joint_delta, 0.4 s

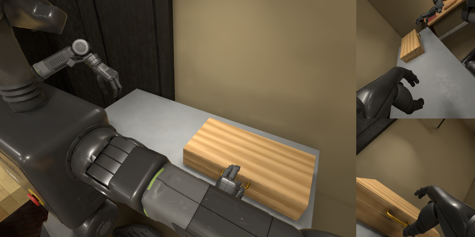R joints 20 98 -98 136 -82 -81 140, 269 -369 158, 79 -3 -62, 62 -1 79, 89, tips 15 -4 125, 24 100 126, 6 99 126, -10 40 66, -21 39 60. L joints 48 65 -34 108 104 -83 -42, 387 271 238, 0 0 -100, -21 98 0, 39, tips 15 -20 124, 24 -74 126, 6 -74 125, -10 -40 66, -21 -39 60. Torso joints 387. Base. Camera -138 -441 724, 66 43 -62, 53 -85 -1

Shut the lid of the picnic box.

R497506498505495497502507t500492498i500506499m500507500r500500500l500500499 L500500500500500500500501t500500500i499500500m500500500r500500500l500500499 B500500500
